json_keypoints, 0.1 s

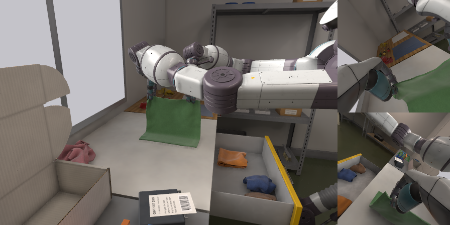R 695 -131 1006, 1 0 -100, 0 100 0, 0, tips 22 51 152, 29 68 154, 6 65 153. L 910 -133 1005, 0 0 -100, -11 99 0, 0, tips 23 -52 151, 31 -70 154, 6 -65 152. Base. Camera 574 897 1273, 22 -93 -31, -97 -23 1
{"right": {"points": [694.0, -131.3, 1126.1, 694.8, -140.7, 1006.0, 694.7, -120.7, 1006.1], "thumb": [21.6, 51.2, 151.5], "index": [28.8, 68.4, 154.1], "middle": [6.4, 65.3, 152.6]}, "left": {"points": [910.1, -133.7, 1125.4, 908.7, -123.5, 1005.5, 911.0, -143.4, 1005.4], "thumb": [23.1, -52.4, 150.7], "index": [30.8, -69.6, 154.1], "middle": [5.8, -65.1, 151.7]}, "base": [0.0, 0.0, 0.000]}

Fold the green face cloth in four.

{"right": {"points": [693.4, -153.9, 1108.7, 694.1, -163.5, 988.7, 694.1, -143.5, 988.7], "thumb": [24.5, 72.9, 142.5], "index": [28.8, 52.5, 147.7], "middle": [6.7, 60.4, 150.5]}, "left": {"points": [909.6, -155.9, 1109.0, 908.6, -145.9, 989.0, 910.9, -165.7, 989.0], "thumb": [24.1, -70.6, 142.6], "index": [29.4, -53.8, 147.8], "middle": [6.1, -62.5, 150.4]}, "base": [0.1, 0.0, 0.000]}
